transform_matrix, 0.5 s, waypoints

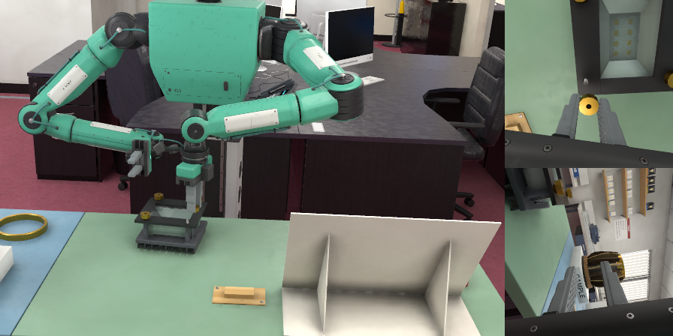R 301 -171 125, 100 0 0, 0 0 100, 30. L 541 64 134, 0 0 -100, -97 24 0, 23. Base. Camera 2004 375 805, -93 -11 -35, -13 99 4
right matrix: -0.002 0.001 1.000 0.301 1.000 -0.001 0.002 -0.171 0.001 1.000 -0.001 0.125; gripper: 0.030
left matrix: -0.236 -0.972 -0.005 0.541 -0.972 0.236 -0.001 0.064 0.002 0.004 -1.000 0.134; gripper: 0.023
base: 0.000 0.000 0.000

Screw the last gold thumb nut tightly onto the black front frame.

left matrix: -0.013 -1.000 -0.007 0.547 -1.000 0.013 0.000 0.044 0.000 0.007 -1.000 0.141; gripper: 0.000
